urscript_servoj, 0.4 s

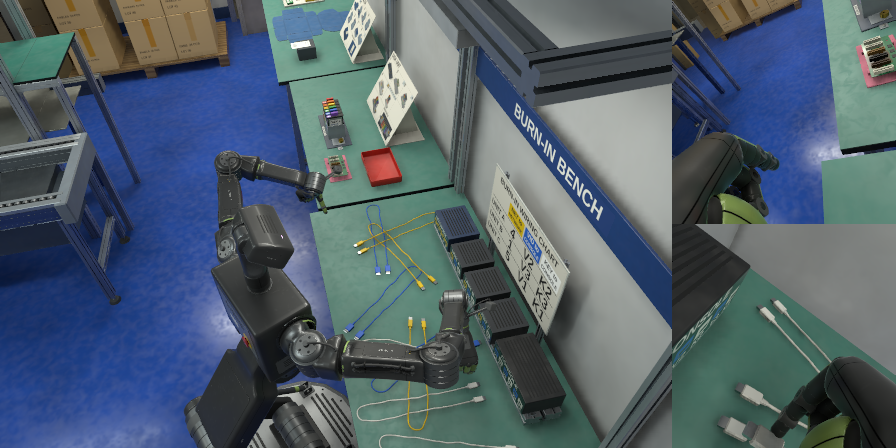R joints 101 48 -120 93 -98 103 -20, 451 -382 80, 2 -3 -100, -45 -89 1, 4, tips 17 32 124, 17 57 126, 7 45 63, -10 43 56, -22 42 50. L joints 132 62 -132 118 -107 101 -39, 428 401 202, 17 1 -99, 0 -100 -1, 72, tips 15 12 123, 15 -106 124, 6 -43 75, -10 -40 66, -21 -39 59. Torso joints 390. Base. Camera -217 -885 1498, 35 62 -70, 83 -55 -8
servoj([1.7583, 0.8426, -2.0859, 1.6246, -1.7128, 1.8024, -0.3422]) # right
rq_move(244) # right
set_thumb([0.017, 0.032, 0.124]) # right
set_index([0.017, 0.057, 0.126]) # right
set_middle([0.007, 0.045, 0.063]) # right
set_ring([-0.010, 0.043, 0.056]) # right
set_little([-0.022, 0.042, 0.050]) # right
servoj([2.2974, 1.0878, -2.3013, 2.0573, -1.8668, 1.7648, -0.6863]) # left
rq_move(64) # left
set_thumb([0.015, 0.012, 0.123]) # left
set_index([0.015, -0.106, 0.124]) # left
set_middle([0.006, -0.043, 0.075]) # left
set_ring([-0.010, -0.040, 0.066]) # left
set_little([-0.021, -0.039, 0.059]) # left
set_torso([0.390])
set_base([0.000, 0.000, 0.0000])

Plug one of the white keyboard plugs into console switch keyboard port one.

servoj([1.7429, 0.8043, -2.0812, 1.5084, -1.7247, 1.7832, -0.4284]) # right
rq_move(255) # right
set_thumb([0.018, 0.048, 0.119]) # right
set_index([0.019, 0.042, 0.120]) # right
set_little([-0.021, 0.041, 0.051]) # right
set_base([0.000, 0.000, -0.0001])
